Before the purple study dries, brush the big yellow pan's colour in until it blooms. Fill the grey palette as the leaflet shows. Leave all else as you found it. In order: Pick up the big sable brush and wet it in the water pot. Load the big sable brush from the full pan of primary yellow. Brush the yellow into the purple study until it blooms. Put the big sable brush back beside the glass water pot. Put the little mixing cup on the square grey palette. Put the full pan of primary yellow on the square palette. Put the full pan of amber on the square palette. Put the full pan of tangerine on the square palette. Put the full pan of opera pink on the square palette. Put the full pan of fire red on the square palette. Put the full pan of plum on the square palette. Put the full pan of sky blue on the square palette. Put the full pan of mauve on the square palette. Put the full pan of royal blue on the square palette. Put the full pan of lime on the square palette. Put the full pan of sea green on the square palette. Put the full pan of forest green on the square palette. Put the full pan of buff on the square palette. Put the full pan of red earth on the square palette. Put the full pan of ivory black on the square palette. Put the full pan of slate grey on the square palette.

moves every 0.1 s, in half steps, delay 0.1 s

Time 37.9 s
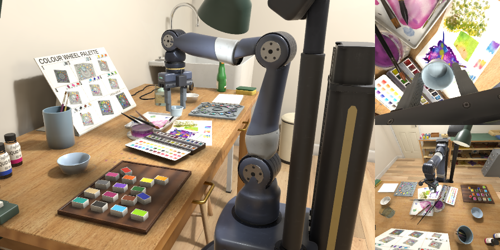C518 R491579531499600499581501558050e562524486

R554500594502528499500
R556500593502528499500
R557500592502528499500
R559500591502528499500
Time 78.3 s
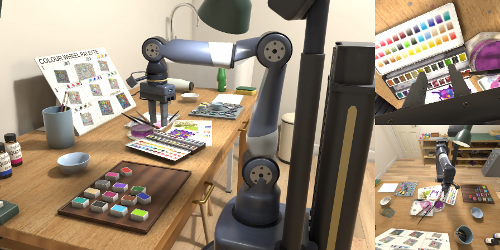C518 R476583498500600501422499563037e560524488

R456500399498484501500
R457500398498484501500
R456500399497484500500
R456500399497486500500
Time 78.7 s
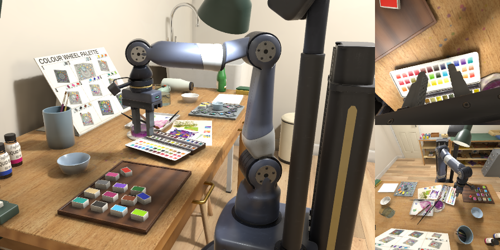C518 R467583475500600501415499553037e550524487

R456504399498488501500
R456508399498486501500
R460516406498484501500
R464524415498484501500
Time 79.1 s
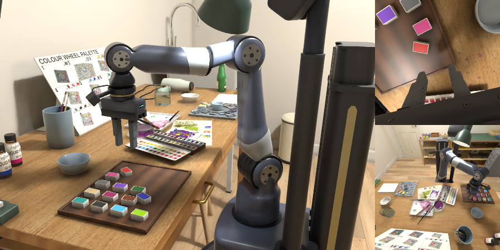C518 R458584453500600501410500544037e537526481

R472528436498484501500
R481532462499484498500
R491524484497490500500
R498510497498496501500
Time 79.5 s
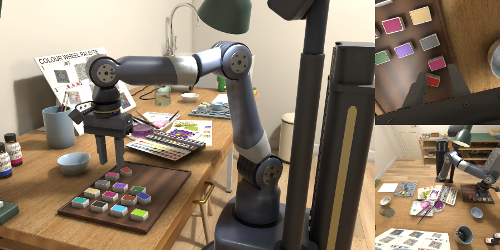C518 R452590439500600501405500532037e528530474

hold
R500500500
hold
hold
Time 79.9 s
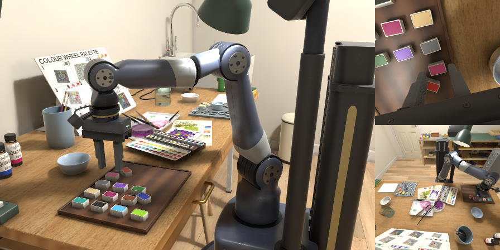C518 R451591438500600500405500531037e528530474

R502498503
hold
R502498503
hold
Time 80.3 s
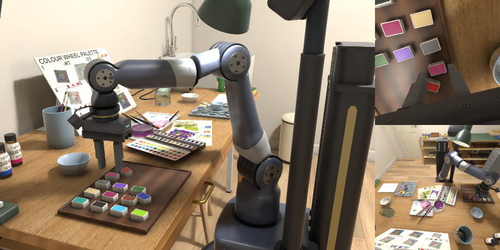C518 R451591438500600500405500531037e528530474

hold
hold
R502512503500498500500
R502524503
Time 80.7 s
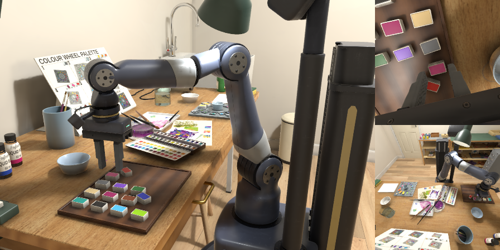C518 R452591438500600500405500531037e528530474

R502526503
R501522502
R501512502
hold
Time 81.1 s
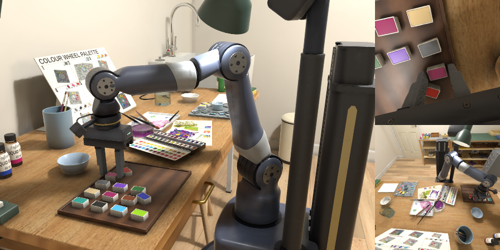C518 R452597439500600500405500530037e528530474

hold
R503500500500500500483
hold
R501498502
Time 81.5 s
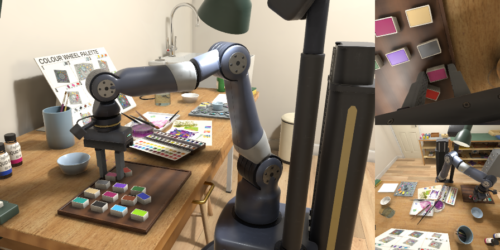C518 R452597439500600500405500530035e528530474

hold
R501494502
R502478503500506500500
R503458508501512502500
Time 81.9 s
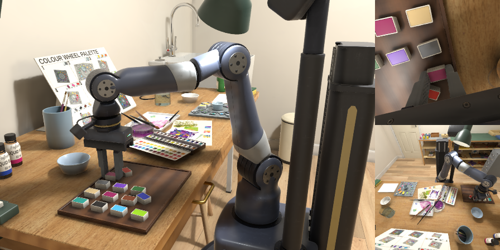C518 R452597439500600500405500530029e528530474

R508450526500524503500
R519450548500532503500
R529460572502534503500
R535472591502534503500
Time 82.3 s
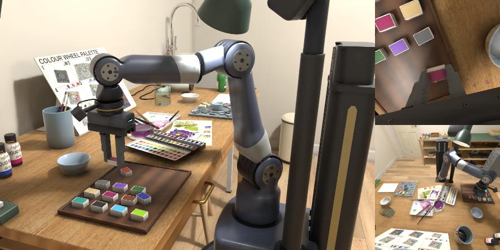C518 R454587444499600500411499545029e532528478

R540482602501532502500
R542488605501528502500
R543494606504528502500
R541498606504528502500
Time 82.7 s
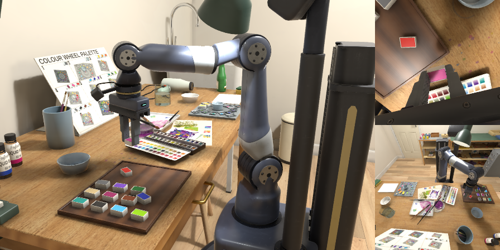C518 R462583465497600501424497565029e545525485

R541500606502530503500
R541500603501532502500
R542498605501532502500
R542498605504532502500
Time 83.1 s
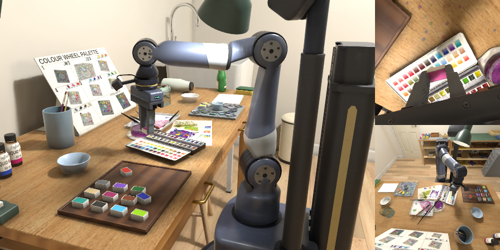C518 R470583488495600503441495580029e557524489

R545500603504532502500
R547500601502532503500
R550500602502532503500
R552500601503532500500
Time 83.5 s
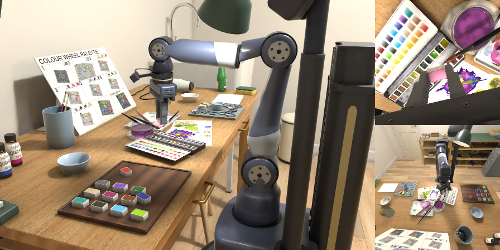C518 R480583511494600505462493592029e565524487

R553500600503532500500
R555500598502532503500
R558500599502532503500
R559500598504532502500
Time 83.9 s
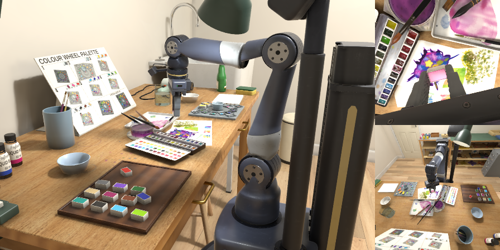C518 R491583532494600507486492599029e566524483

R561500594503532500500
R563498593503532500500
R566500593503532500500
R567500592504532502500
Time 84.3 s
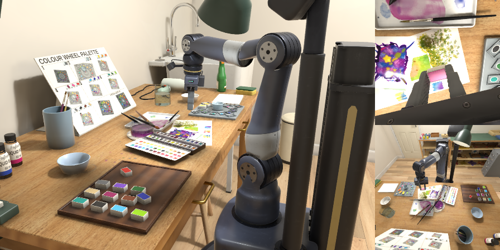C518 R505583553494599510510491599029e562524483

R569500594502532503500
R569500591501532502500
R568500589503530500500
R569500591503528500500
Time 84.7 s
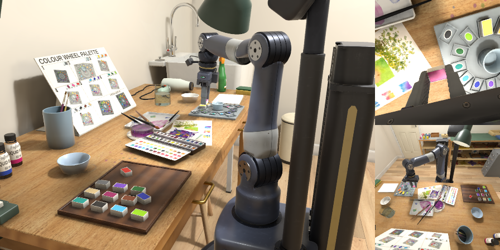C518 R519583572495599512534491594029e557524489

R569504591501526502500
R569508591501526502500
R568514589503530500500
R564522584504532502500
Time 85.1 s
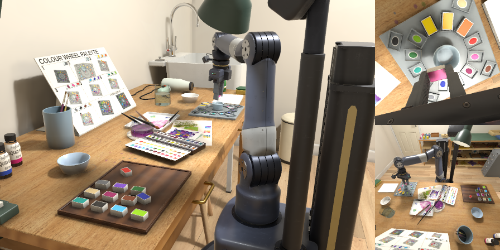C518 R534583592496599513553491585029e554525501

R549528563504532502500
R533532543501530502500
R517528525501524502500
R507520510503516500500
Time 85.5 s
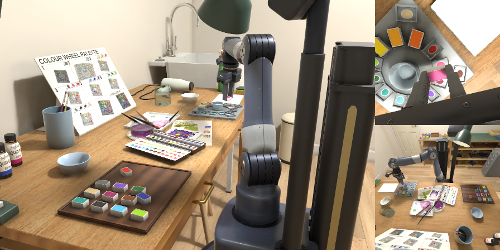C518 R545589606497599515571491570029e555527513

R502510503
R500504500500502500500
hold
hold
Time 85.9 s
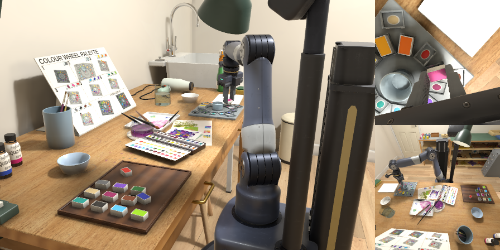C518 R546592607498599517576491564029e555527513

hold
hold
hold
R499500498
